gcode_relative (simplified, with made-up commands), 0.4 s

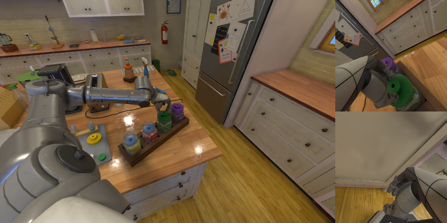R -20 -318 472, 0 0 -100, -93 -37 0, 30, tips 15 28 134, 25 74 135, 6 74 135, -11 74 131. L 600 415 1088, -1 1 -100, -95 31 1, 30, tips 15 -27 134, 27 -74 135, 7 -72 135, -11 -44 64. Base. Head 35 40. Camera 122 51 1601, 63 44 -65, 57 -82 0

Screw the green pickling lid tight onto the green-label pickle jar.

T1 G91 G1 X0.0 Y0.0 Z0.0 A0.0 B0.0 C0.0 S29.7
T2 G91 G1 X1.6 Y0.3 Z-0.3 A0.2 B-0.2 C-36.6 S14.6
T2 M100 (thumb) 0.0 -1.1 -0.4
T2 M100 (ring) 0.0 -1.6 -1.7
